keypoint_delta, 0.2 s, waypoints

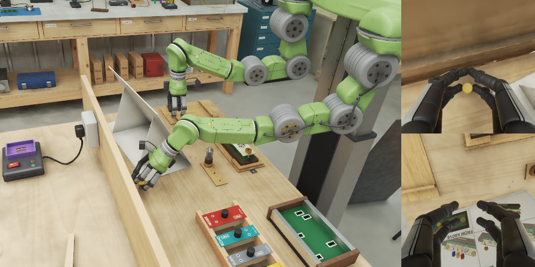R -40 712 1245, 0 100 0, 28 0 -96, 33, tips 18 -24 146, 18 24 147, -18 24 147, -18 -24 147. L -143 786 899, -61 79 -10, -15 1 99, 0, tips 18 6 146, 18 -6 146, -18 -17 146, -18 15 146. Base. Camera 837, 4 54 84, 100 -8 0

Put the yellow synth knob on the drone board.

R501500500501499496498499504t500500500i500500501m500500500r500501500 L524453500500500513497501513t500499499i500502499m500504499r500496499 B500500500
